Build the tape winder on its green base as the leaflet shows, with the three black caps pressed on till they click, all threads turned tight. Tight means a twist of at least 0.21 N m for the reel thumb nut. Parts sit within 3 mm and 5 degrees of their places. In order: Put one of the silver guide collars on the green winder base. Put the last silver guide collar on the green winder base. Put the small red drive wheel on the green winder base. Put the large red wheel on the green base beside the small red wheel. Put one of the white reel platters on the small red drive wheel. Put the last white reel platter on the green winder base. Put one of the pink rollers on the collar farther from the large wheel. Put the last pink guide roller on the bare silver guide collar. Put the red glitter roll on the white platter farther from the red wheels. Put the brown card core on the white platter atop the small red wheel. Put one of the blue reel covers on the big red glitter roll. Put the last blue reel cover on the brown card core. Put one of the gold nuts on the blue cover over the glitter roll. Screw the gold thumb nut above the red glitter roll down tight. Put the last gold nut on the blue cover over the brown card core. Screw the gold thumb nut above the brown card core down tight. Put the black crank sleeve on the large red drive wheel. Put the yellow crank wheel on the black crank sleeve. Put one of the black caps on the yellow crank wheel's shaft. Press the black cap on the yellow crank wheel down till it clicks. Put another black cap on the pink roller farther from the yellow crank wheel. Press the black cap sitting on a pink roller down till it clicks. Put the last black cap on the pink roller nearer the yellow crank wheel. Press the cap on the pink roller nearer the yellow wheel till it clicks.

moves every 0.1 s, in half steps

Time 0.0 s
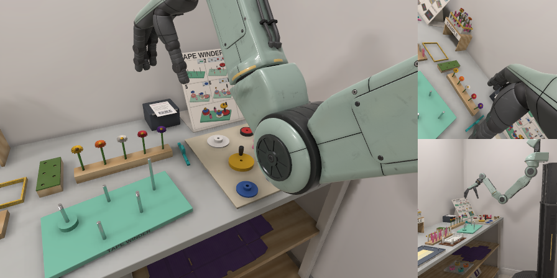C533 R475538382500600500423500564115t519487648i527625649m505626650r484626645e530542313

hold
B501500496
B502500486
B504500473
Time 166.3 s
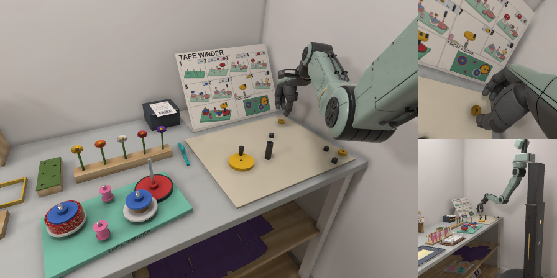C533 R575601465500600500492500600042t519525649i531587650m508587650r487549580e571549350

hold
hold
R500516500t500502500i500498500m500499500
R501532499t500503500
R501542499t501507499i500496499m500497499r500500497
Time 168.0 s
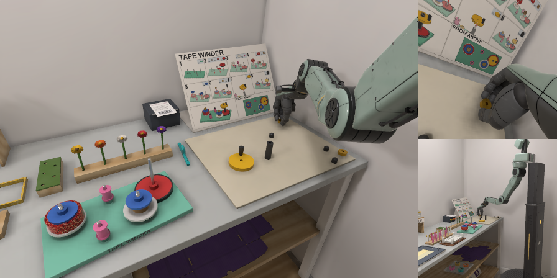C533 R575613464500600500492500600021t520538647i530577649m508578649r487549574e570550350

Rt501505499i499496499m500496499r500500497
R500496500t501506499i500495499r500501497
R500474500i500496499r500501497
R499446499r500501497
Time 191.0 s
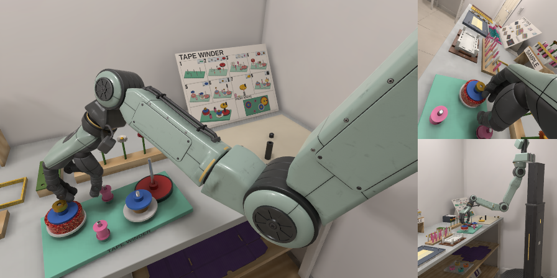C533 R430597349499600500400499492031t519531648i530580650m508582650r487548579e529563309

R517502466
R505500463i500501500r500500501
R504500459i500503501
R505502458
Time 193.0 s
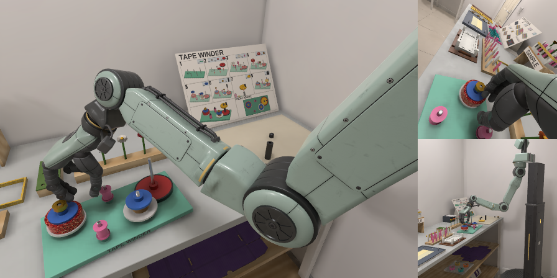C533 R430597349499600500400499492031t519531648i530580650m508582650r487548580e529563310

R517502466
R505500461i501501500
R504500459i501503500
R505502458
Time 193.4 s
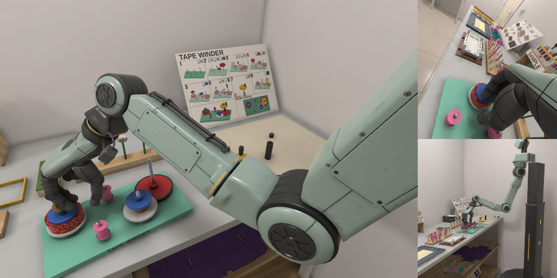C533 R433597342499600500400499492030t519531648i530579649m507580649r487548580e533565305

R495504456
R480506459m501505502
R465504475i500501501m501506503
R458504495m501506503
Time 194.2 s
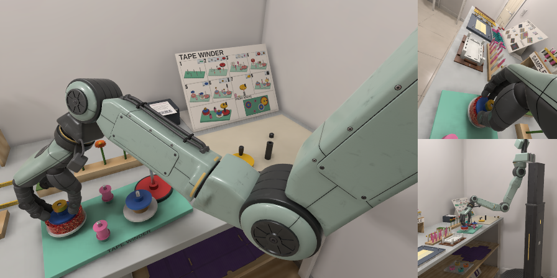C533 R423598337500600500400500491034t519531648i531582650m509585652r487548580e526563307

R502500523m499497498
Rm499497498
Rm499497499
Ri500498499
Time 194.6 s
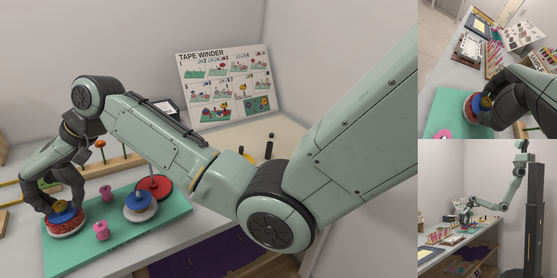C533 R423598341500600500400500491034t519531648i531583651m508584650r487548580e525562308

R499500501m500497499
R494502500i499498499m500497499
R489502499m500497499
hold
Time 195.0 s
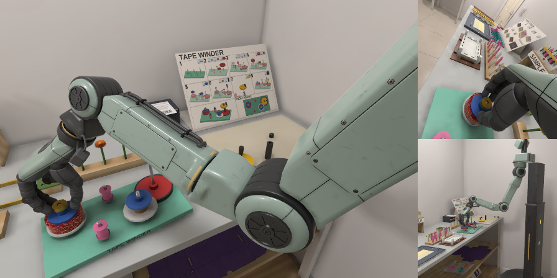C533 R422598341500600500400500491032t519531648i531581650m508581649r487548580e524562308

Rm500500501
Rm500501501
Rt500502500i501498500m500498500
R500500500t500504501i501497501m500495500
Rm500495500
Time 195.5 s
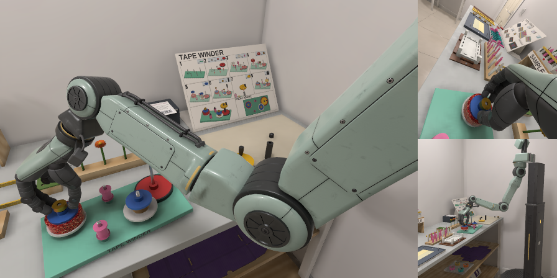C533 R422598341500600500400500491028t520532649i531580650m508579650r487548580e524562308

Rt500504500i500496500m500495500
Rt500506500i500494500m500499500
Ri500494500
Rt500501499i499499499m500498499
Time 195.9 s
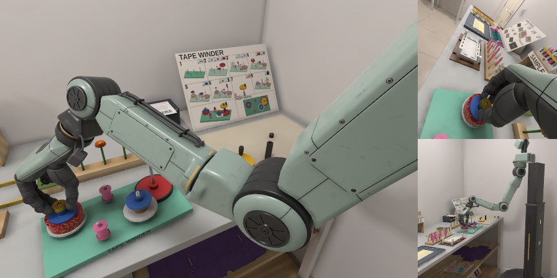C533 R421598341500600500400500491021t520536650i531576651m508577650r487548580e524562308

Rt501512496i498494497m500492497r500500498
Rt502522492i498489496m499488495r500500496
Rt502522493
R500498500500508500500t502522493r500500496
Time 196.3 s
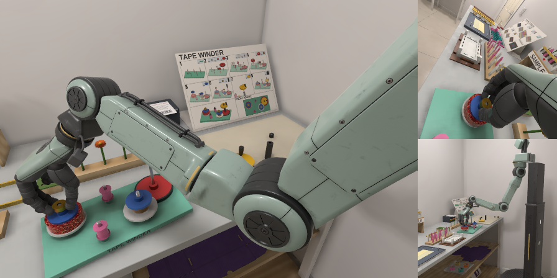C533 R421598341500600500400500491018t520538648i531575650m507575649r487548577e524562308

R500498500500522500500i498489497m500489496r500500497
R500498500500532500500t502523492r500500497
R500498500500534500500m500488495r500500497
R501500501501534501500t504524492r500501497
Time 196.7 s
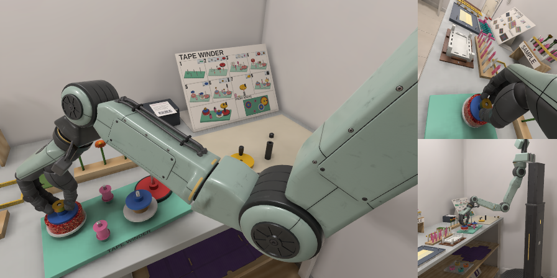C533 R421598340500600499401500512018t517538648i531573650m508576650r487548573e526563305

R501500501503534500500t506525491i498490496m499486494r500501497
R501498501501536499500t507528490i498488496m499485494r500501497
R500498503500536500500t509529489i497487495m499484493r500501498
R500498503500536500500r500501498
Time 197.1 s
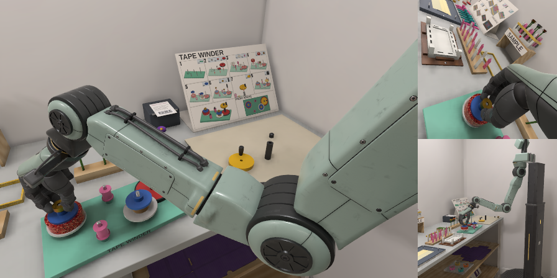C533 R421598340500600500407500537015t514539648i532572649m507575650r487550569e528564301

R500498503500536500500t511528489r500502499
R501498504501536499500t513528490
R501498504501536499500
R503498506500536500500
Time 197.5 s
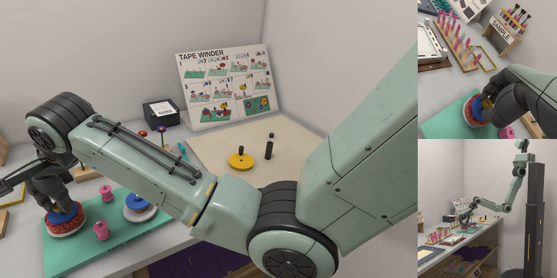C533 R421598340500600500418500557015t512540647i531571649m507576650r487551568e527564299

R504498504500536500500t517528489
R505498506501538499500
R505498506500538497500t519528489m500481491
R505498506499530499500
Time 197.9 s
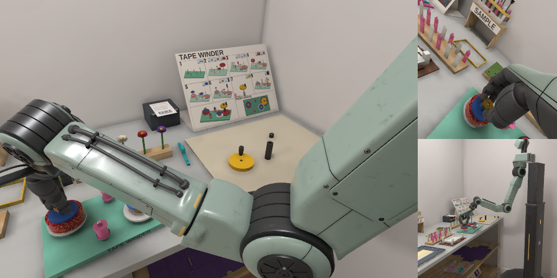C533 R421598340499600500437500578015t510540647i531571649m508577650r487552568e524564297

R505498503500518500500t522529489
Ri497485495m499485494
Ri496483494m499489495
R496498496
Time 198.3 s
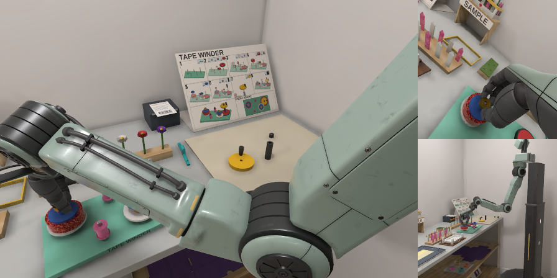C533 R422598341499600500443499582014t514540647i532575650m507571648r487552568e524563297

Rt510515496i498491497m500495498
R496498496499500499500t501500500i501500500m501500500
Rt500499500m501500500
R497500497i500501500m500500499
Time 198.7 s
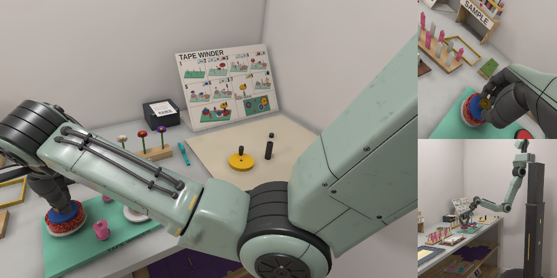C533 R422598341500600500443500582017t513538648i533576650m508573649r487552568e523563297

Rt501500500i499501500m500500499
Rt502500500i499502500m500501500
R499500496500500500500t502495500i500505500m500505500r500500501
Rt505492501i499507500m501509501r500498505
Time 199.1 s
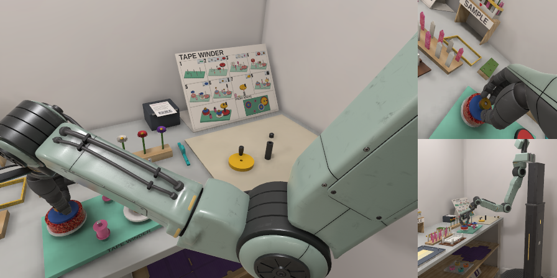C533 R422598341500600500443499582022t514536648i532579650m507575648r487552568e523563297

Rt505493501i499504500m501509501r500499506
Rt504497501i499500500m501506501r500499507
R500500500m500501501r500499506
Rm500498501r500498505
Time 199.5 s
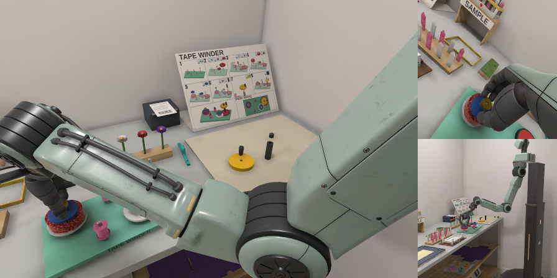C533 R421598340500600500443500582034t519530649i531582650m508584650r487550576e523563297

Rm500498500
hold
Rr500500501
R500500500500492500500
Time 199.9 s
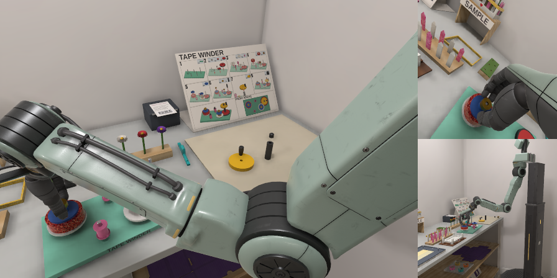C533 R421598340500600500442500582032t519530649i531582650m508582650r487548580e523563297

R500500500500478500500
R501500501500470500500
R501500501500466500500
R501498501500466500500
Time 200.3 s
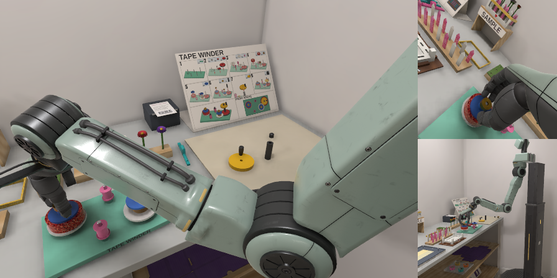C533 R421598341500600501427500569032t519530649i531582650m508582650r487548580e526564298

R500498500499466501500
R500500500499464501500
R501500501500464500500
R500500503500466500500
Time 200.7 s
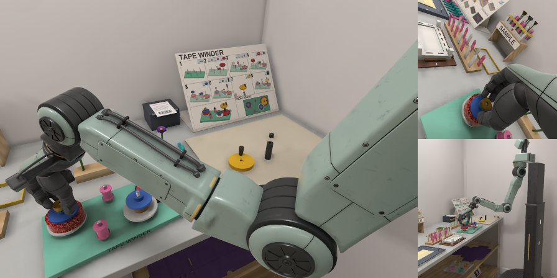C533 R421598341500600501410500544032t519530649i531582650m508582650r487548580e527564301

R499500501500466500500
R501500501500466500500
R501500501499466501500
R500498500499466501500
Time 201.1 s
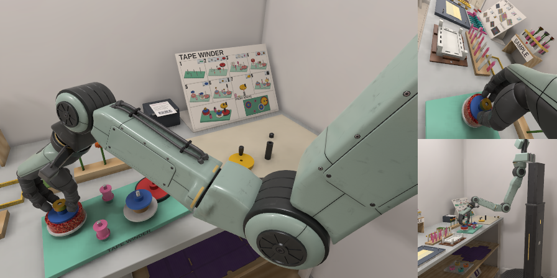C533 R421598341500600500402500519032t519530649i531582650m508582650r487548580e527564303

R500498500500466500500
R500500503500466500500
R501500501499468499500
R500500500499476499500
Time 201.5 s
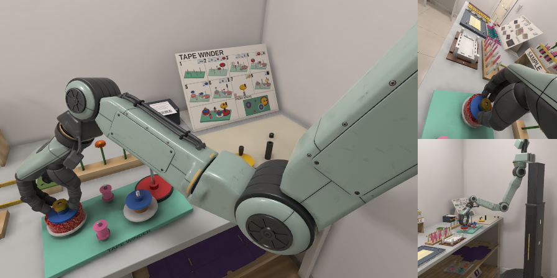C533 R421598341500600500400500494032t519530649i531582650m508582650r487548580e525562307

hold
R500500500500498500500
hold
Rt500504500i500496500m500497500
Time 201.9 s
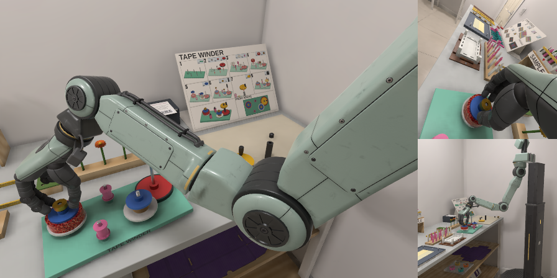C533 R421598341500600500400500491032t519530649i531582650m508582650r487548580e524562308

Rt500506500i500495500m500495500
Ri500495500
Rt500505500i500495500m500495500
Rt500499500i500495500m500495500
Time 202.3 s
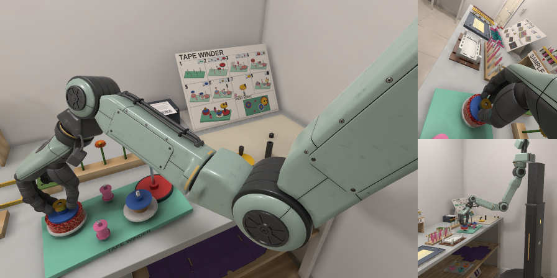C533 R421598341500600500400500491021t519535649i531576650m508576650r487548580e524562308

Rt500501500i500499500m500499500
Rt501513497i499495498m500496498r500500498
Rt503525492i498490496m499491495r500500496
Rt504533488i498485495m499486494
Rt503531488r500500496
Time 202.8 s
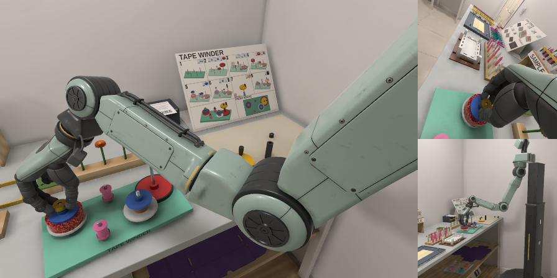C533 R421598341500600500400500491018t520538649i531574650m508575649r487548576e524562308

R500498500500508500500i498485495m499486494r500500497
R500498500500522500500t502524491i498488496m500489495r500500497
R500498500500532500500t502521493i498490497m500490496r500501497
R500498500500534500500r500501497
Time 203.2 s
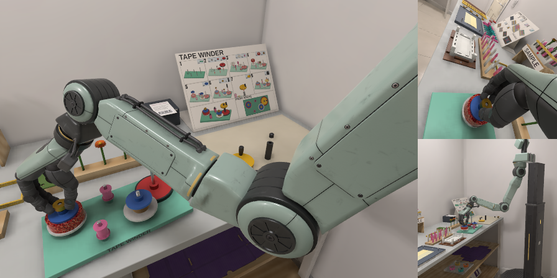C533 R421598341500600500400500506017t518538648i531573650m508576650r487549572e526563306

R500498500500534500500m499488496r500501497
R501498501500534500500t505523493i498490497m499487495r500501497
R500500503500534500500t507526491i497489496m499485494
R500498503501536501500t509528490i497488496m499484493r500501498
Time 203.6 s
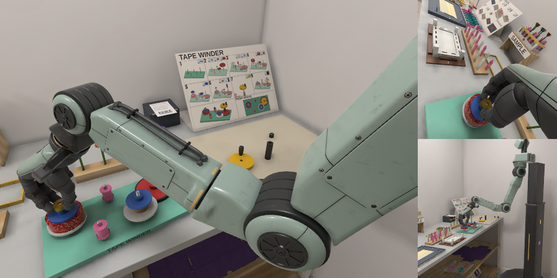C533 R421598341500600499405500531016t515539648i532572649m508576650r487550569e527564303

R500498500503536500500t510530489i497487495m499484493r499502499
R500498503501536499500
R500498503500534500500t512529489
R501498504500536500500
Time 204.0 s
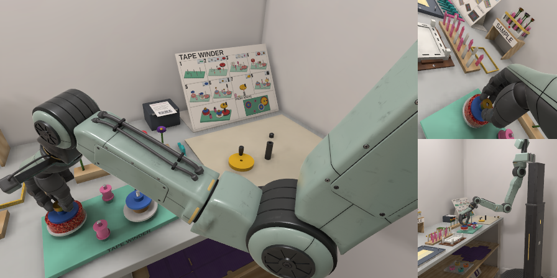C533 R421598340499600500416500554014t512540647i532570649m508576650r486552568e527564300

R501498504501536499500t516529489i497490496m499483492
R501498504501536499500
R504498504500536500500t518529489m499482492
R504498504500538500500
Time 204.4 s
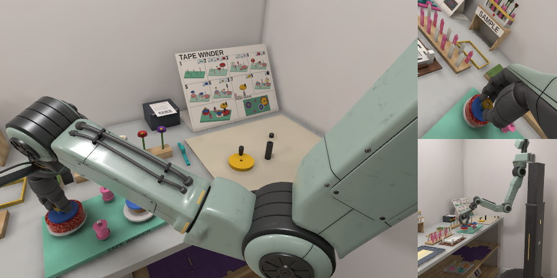C533 R421598340499600500432499573014t510541647i532569648m508578650r486552568e525564298

R504498504500532497500t521529489m499480491
Rt523529489m498479490
Rt512527489i497492497m498477490
R508498506t504524490i497491497m499476489
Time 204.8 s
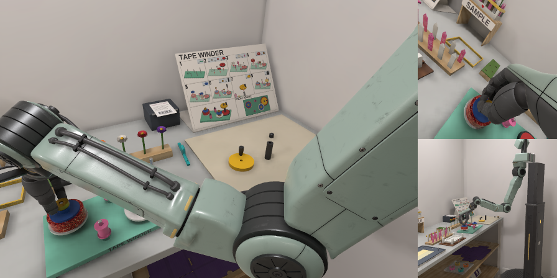C533 R420598340500600500442500581001t531551645i530566647m507577649r486552568e522563297

R508498503500502500500t492518492m500483493
Rm500483494
Rt493519492i499492497
R503498500500500500500m500482493
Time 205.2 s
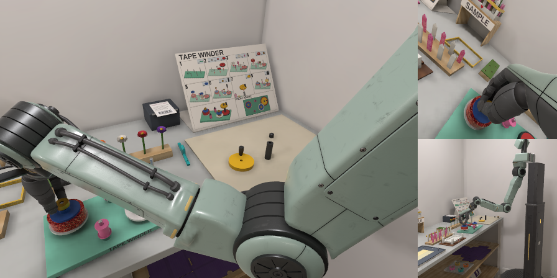C533 R420598340499600501442499582001t530550645i530565648m508576650r486552568e522563297

hold
Rt494521491i498492497m499481492
hold
R501498499500500500500
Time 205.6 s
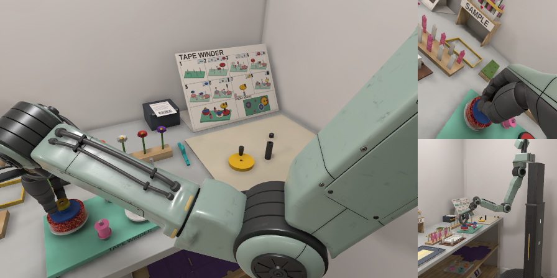C533 R420598340499600501442499582001t530550646i529564648m507576650r486552568e522563297

hold
hold
Ri499493497
R501498499500500500500i499492496
Rt495520490i499493496
